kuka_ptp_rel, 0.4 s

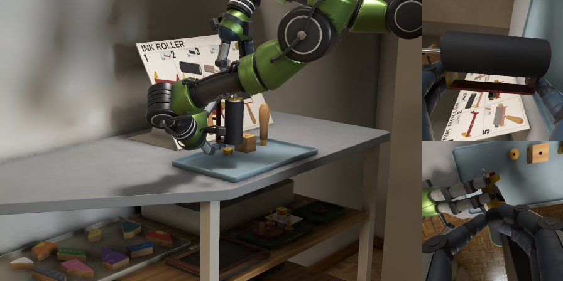R joints -34 24 86 28 -84 131, 529 137 218, 4 -4 -100, -6 -100 4, 10, tips 0 -14 144, 12 15 146, -12 11 146. L joints 18 20 48 49 -83 -114, 560 146 114, 14 -99 -1, 1 1 -100, 102, tips 0 59 145, 12 -60 147, -12 -60 147. Torso joints 748. Base. Camera -484 1368 473, 64 -73 -25, -75 -66 1

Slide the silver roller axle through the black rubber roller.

R: PTP_REL {A1 -0.05, A2 -0.24, A3 -1.36, A4 0.07, A5 1.43, A6 -0.71}
R: GRIP(0.3)
L: GRIP(87.0)
